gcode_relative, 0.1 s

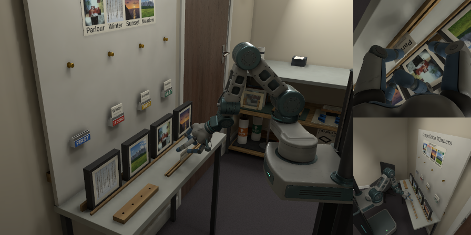R 501 -248 91, 67 -30 -68, 62 -28 73, 0, tips 0 -37 158, 60 0 158, 0 -24 98, -60 0 157. Camera 447 1151 809, 6 -92 -38, -100 -7 1

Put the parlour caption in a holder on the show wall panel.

G91 G1 X0.4 Y-0.2 Z-10.1
